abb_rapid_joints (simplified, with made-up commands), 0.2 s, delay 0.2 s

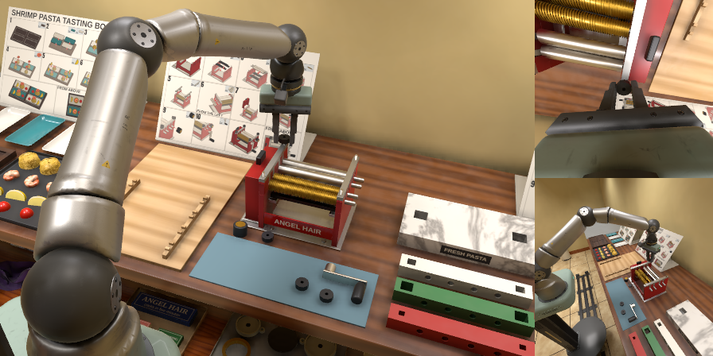R joints -22 58 -53 70 45 73 133, 679 -62 160, 0 0 -100, -28 96 0, 25. Torso joints 590. Base. Camera -286 -372 777, 76 28 -59, 35 -94 2
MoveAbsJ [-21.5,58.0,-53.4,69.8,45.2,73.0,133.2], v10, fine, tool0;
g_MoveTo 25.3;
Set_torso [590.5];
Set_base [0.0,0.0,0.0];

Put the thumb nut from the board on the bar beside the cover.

MoveAbsJ [-20.5,56.8,-50.8,69.9,43.0,71.9,115.1], v60, fine, tool0;
g_MoveTo 40.3;
Set_base [0.0,-0.1,0.0];
